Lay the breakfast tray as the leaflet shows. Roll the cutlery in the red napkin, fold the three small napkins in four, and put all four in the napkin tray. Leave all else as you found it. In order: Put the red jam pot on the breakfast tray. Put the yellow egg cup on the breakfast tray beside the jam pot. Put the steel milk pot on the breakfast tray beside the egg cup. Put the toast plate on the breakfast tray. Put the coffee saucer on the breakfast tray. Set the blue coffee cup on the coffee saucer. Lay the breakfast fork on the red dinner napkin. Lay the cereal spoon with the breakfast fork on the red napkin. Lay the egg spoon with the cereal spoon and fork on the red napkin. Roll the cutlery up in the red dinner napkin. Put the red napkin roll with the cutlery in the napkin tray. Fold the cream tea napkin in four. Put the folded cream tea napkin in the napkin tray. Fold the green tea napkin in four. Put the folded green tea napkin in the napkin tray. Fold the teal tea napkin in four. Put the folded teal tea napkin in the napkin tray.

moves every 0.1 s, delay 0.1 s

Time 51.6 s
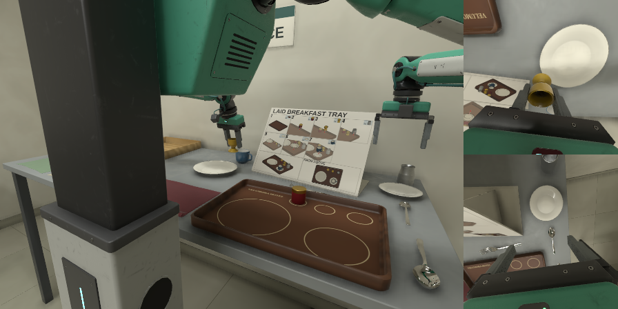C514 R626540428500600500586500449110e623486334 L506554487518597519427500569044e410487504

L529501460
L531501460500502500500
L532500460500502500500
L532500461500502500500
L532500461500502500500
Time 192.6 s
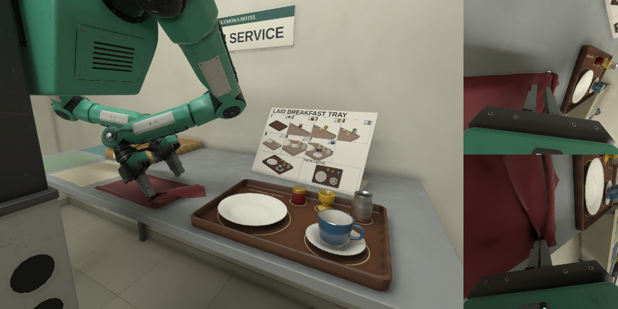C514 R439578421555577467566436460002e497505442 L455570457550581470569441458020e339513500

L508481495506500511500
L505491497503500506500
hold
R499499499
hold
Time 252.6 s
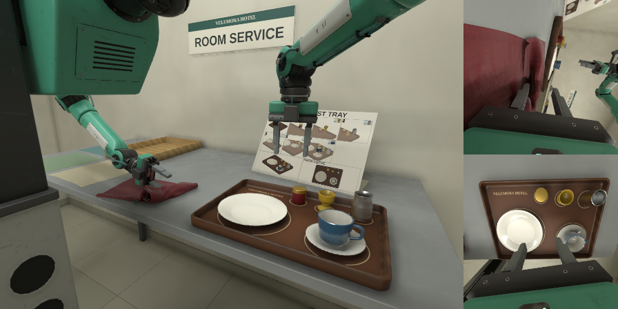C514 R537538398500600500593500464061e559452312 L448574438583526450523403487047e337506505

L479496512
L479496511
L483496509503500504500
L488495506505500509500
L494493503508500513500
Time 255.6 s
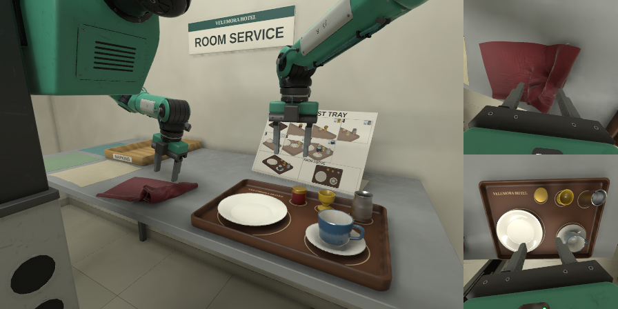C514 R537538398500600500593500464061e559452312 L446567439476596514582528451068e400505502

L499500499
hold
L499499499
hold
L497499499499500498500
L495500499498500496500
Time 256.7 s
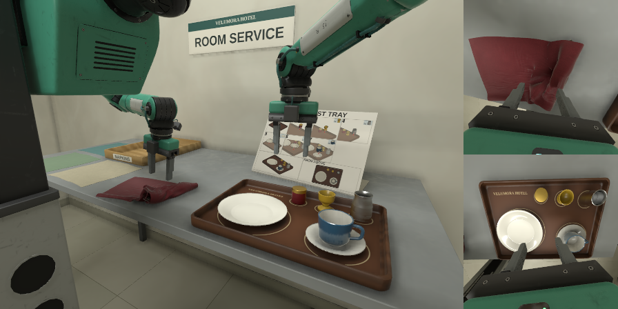C514 R537538398500600500593500464061e559452312 L441567438495600503586506449065e384506507

L483499497491500485500
L483499498491500485500e448495507
L482500498491500485500e445494504
L481501497491500485500e443494500
L480503496491500485500e440494495
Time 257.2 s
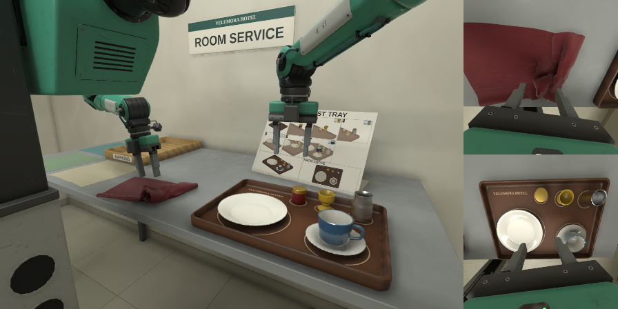C514 R537538398500600500593500464061e559452312 L432567437521597487583475450063e356504510

L479505495492500485497e438494491
L477507495492499485500e439491488
L478507495492499486500
L479506496492500487500
L482505496493500488500e454491481
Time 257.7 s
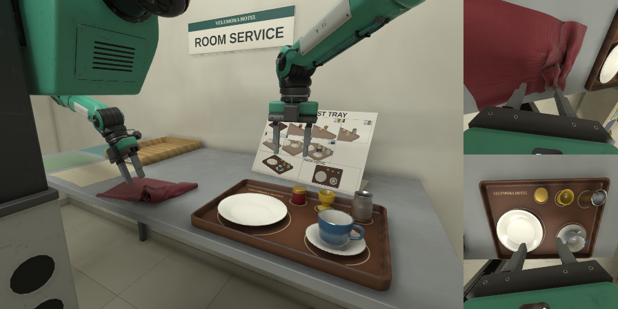C514 R536538398500600500593500464061e559452312 L420571435546584472572446457060e326499505

L485504496494500490500e462493482
L488503497496500492500e472495485
L491502498497500494500e481495489
L494501499e488497493
Le495499497
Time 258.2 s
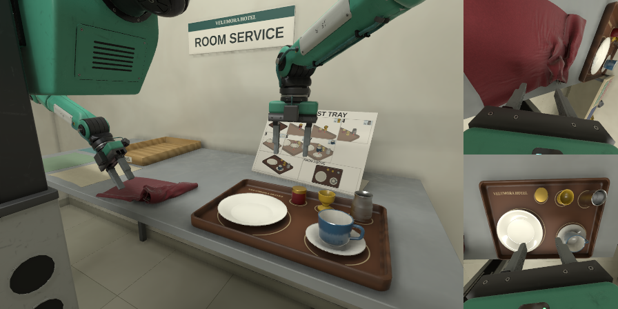C514 R536538398500600500593500464061e559452312 L415572434555577467566436460060e312496498

hold
L499500499
hold
L497500499
L494500501502500503500
L490499502504500506495
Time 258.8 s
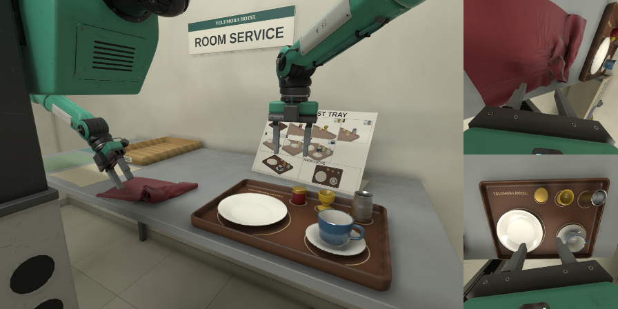C514 R537538398500600500593500464061e559452312 L415573434554577467566437460060e311496497

L486499503505500509500
L481500504507500512494
L478499504508500514500
L478499505508500514495
L477499505508500514500
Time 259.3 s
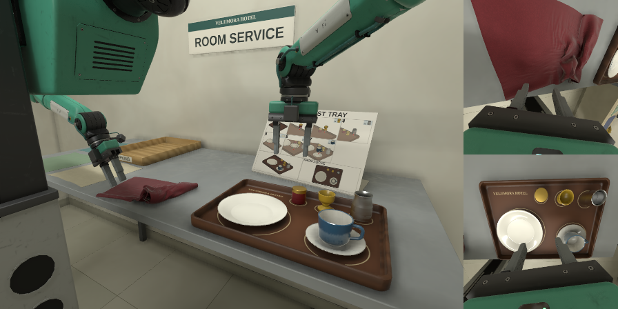C514 R537538398500600500593500464061e559452312 L406572436538590477577456454045e311496498

L477499505509500515495
L478500504509500515500
L482502503508500514500
L486505502507500512500
L491507501506500511497
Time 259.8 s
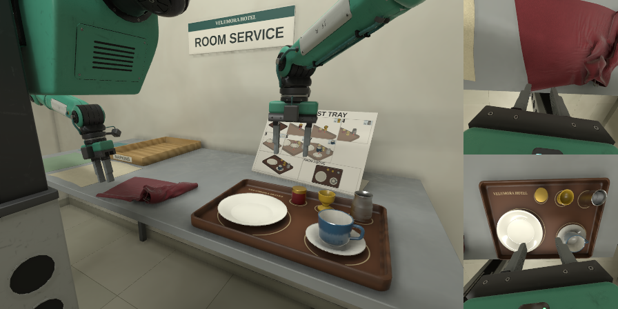C514 R537538398500600500593500464061e559452312 L396573439514599492585484449040e316501498

L494509500505500509500e520514503
L496508499504500507500
L497506499503500505500
L498503499502500503500
hold
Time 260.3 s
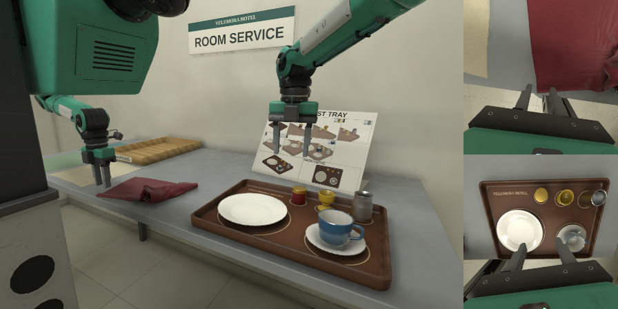C514 R537538398500600500593500464061e559452312 L394577439501600499586499449037e323506498

hold
L500505500
L500511501500501501500
L500512501
L500509500500500500500
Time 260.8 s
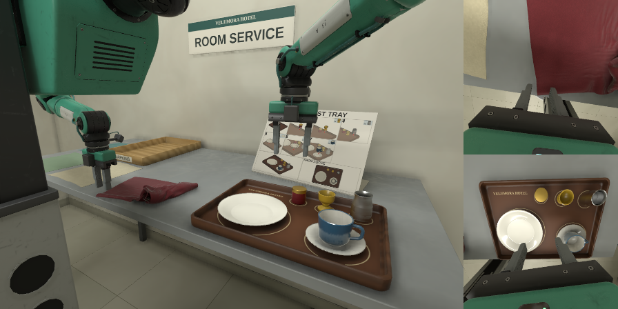C514 R537538398500600500593500464061e559452312 L394580440499600500585501448037e324507498

L500508499
L499507499
L499504500
hold
hold
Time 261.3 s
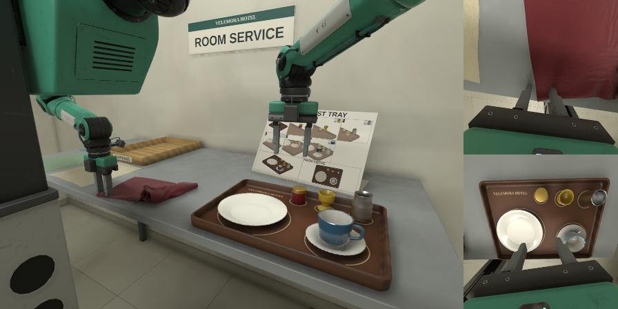C514 R537538398500600500593500464061e559452312 L394583440500600500586500448037e324508497

hold
L499500500500500500493
hold
hold
L499500499
hold
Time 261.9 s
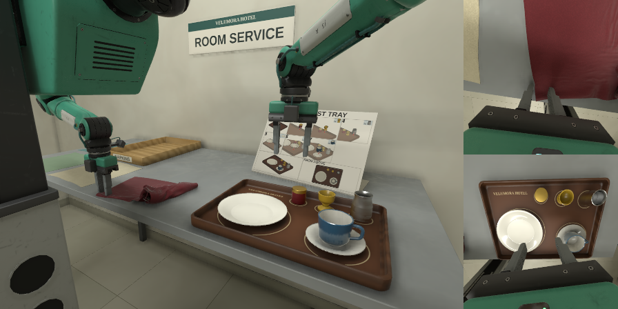C514 R537538398500600500593500464061e559452312 L394583440500600500586500448030e324508497

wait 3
L499501499500500500492
L500501499
hold
hold
L499500500500500500495
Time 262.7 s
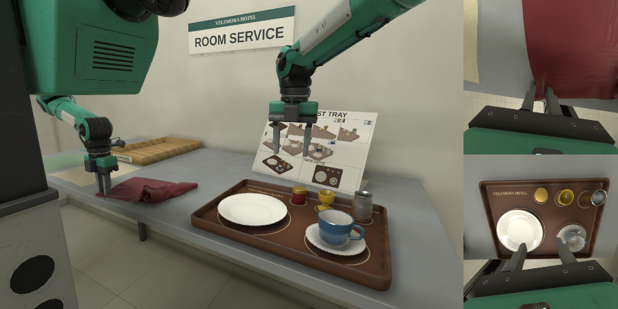C514 R537538398500600500593500464061e559452312 L394583439500600500586500448017e325509497

hold
hold
hold
L499501500500500500494
L500501499
hold
